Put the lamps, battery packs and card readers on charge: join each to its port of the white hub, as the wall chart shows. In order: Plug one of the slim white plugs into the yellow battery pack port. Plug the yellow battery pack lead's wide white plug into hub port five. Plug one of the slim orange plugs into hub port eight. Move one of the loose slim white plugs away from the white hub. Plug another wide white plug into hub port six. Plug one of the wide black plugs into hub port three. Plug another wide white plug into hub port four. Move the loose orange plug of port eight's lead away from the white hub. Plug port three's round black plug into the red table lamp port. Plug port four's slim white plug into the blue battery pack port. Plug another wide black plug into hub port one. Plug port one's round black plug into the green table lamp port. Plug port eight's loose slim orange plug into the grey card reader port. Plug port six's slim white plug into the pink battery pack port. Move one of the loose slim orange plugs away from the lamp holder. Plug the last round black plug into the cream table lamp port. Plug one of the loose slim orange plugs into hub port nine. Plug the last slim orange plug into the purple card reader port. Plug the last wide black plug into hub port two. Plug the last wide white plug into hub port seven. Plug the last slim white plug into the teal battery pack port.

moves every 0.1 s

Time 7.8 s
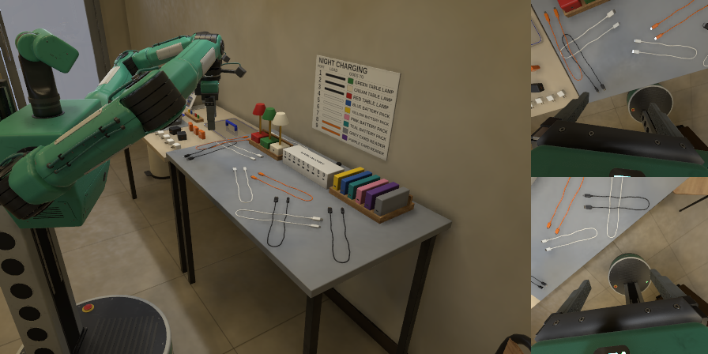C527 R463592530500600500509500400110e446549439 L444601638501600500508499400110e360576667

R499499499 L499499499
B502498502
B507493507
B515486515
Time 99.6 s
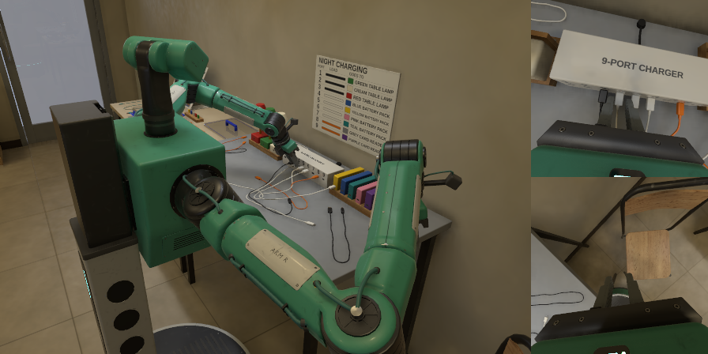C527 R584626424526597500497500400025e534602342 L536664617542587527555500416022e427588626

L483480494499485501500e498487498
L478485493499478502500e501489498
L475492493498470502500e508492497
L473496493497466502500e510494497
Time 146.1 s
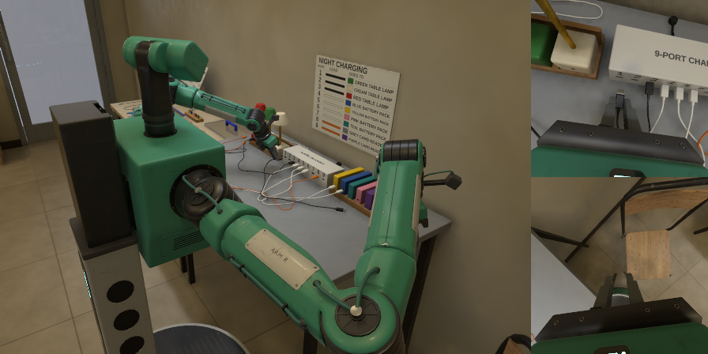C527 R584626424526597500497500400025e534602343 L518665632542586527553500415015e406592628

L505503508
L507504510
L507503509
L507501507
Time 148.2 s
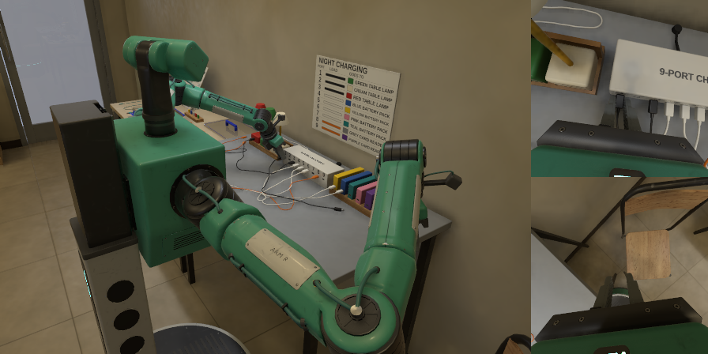C527 R584626424526597500497500400025e534602342 L525667638543587526553499415015e412592629

hold
L499498499500500500510
L499498499500500500507
hold
hold
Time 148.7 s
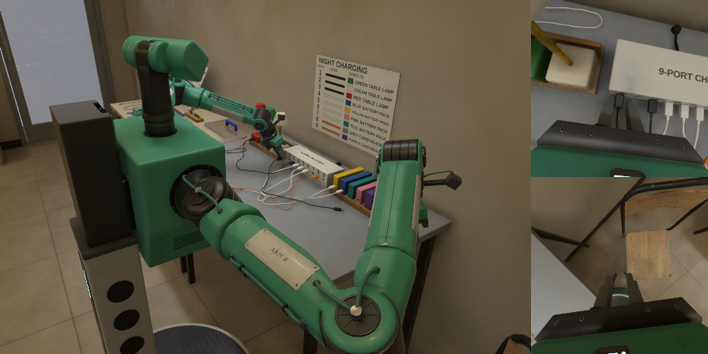C527 R583626424526597500497500400025e534602342 L525667638543587526553499415022e412592629

L498498499
L498494498
L498487495500501500500
L498481490500502500500
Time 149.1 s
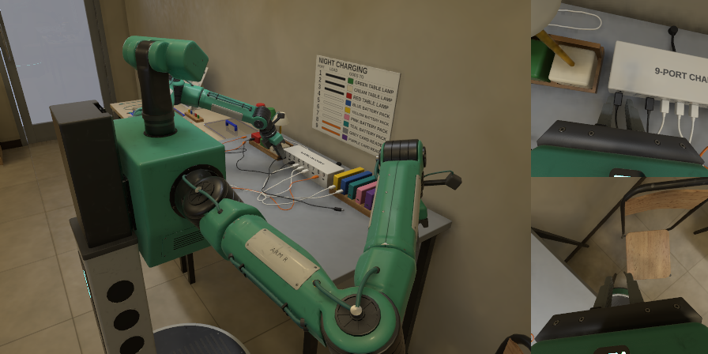C527 R584626424526597500497500400025e534602342 L524663637543587526553500415022e411591628

L503480481500504500500
L510483469500507500500e508492499
L518487457500511500500e519489498
L525493448500514500500e527493498
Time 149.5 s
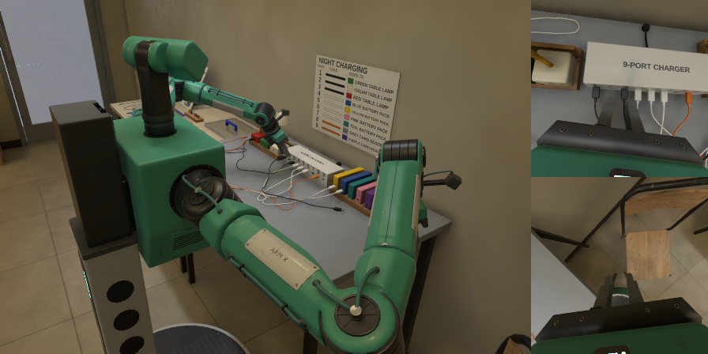C527 R583626424526597500497500400025e534602342 L529657622546587521542500409022e413588628

L530497443500516500500e535495497
L532500441500516500500e541496495
L532500441500516500500e543495493
L532500440500516500500e542497492
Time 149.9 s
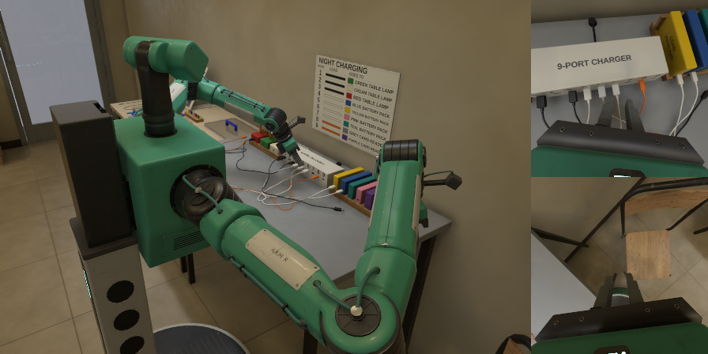C527 R584626424526597500497500400025e534602343 L542657598549587510520500402022e429586625

L531499441499516499500e544499489
L531499441499516499500e544499487
L531499442500516500500e546500484
L531500441500516500500e547500481
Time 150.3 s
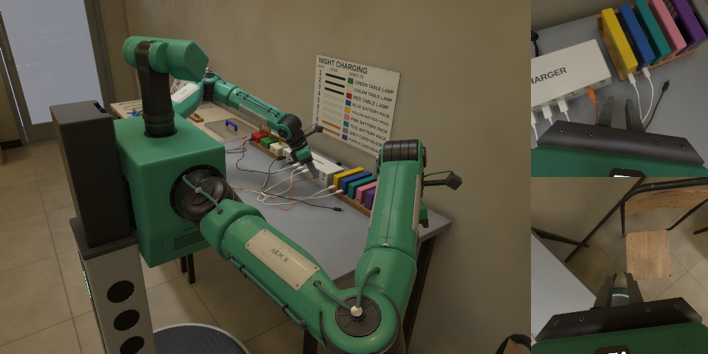C527 R584626424526597500497500400025e534602343 L555658572550587499497500400022e447585620

L531500441500516500500e545503480
L529500444500516499500e543505478
L526503449500514499500e538507479
L521507459500511499500e533508480
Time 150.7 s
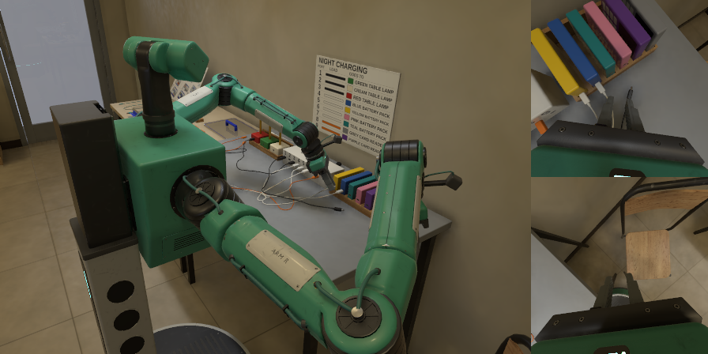C527 R584626424526597500497500400025e534602343 L566659549549587489477500403022e465586610

L515509471499508500500
L508510483499505500500
L503508493
L500504498500501499500
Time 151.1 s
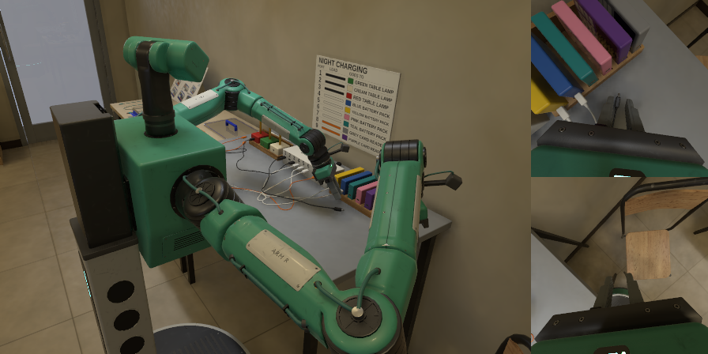C527 R584626424526597500497500400025e534602343 L570663543548587485470500404022e471589606

L499501500
L498500500
hold
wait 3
L499506501500501500500
